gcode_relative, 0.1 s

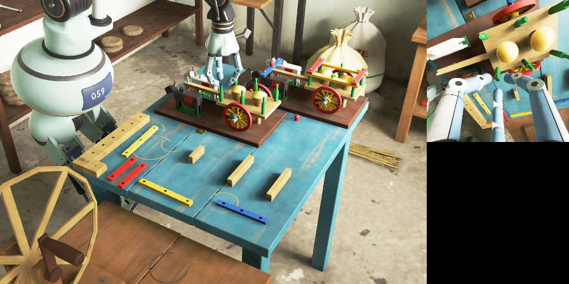R 492 32 153, 0 -1 -100, 64 -77 1, 26, tips 0 -21 146, 18 11 147, -18 11 146. Base. Camera 1123 -1082 849, -41 70 -58, 86 51 -1

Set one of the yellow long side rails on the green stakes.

G91 G1 X-0.5 Y-0.3 Z3.3 A0.0 B0.0 C0.0 S26.5
